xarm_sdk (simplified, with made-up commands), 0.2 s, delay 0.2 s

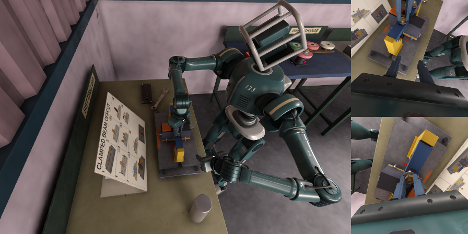R 458 30 168, 1 1 -100, 91 41 1, 19. L 409 206 185, -1 -72 -69, -100 1 0, 44. Base. Camera 712 516 896, -29 -60 -75, -92 38 5
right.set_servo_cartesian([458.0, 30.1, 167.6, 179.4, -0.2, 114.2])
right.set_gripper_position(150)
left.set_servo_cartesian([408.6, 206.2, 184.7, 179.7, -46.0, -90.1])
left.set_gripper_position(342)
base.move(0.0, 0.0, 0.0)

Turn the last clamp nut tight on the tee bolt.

right.set_servo_cartesian([456.8, 30.0, 166.6, 180.1, -0.4, 64.2])
right.set_gripper_position(3)
left.set_servo_cartesian([408.7, 206.4, 184.8, 179.7, -46.0, -90.1])
base.move(0.1, 0.2, 0.0)
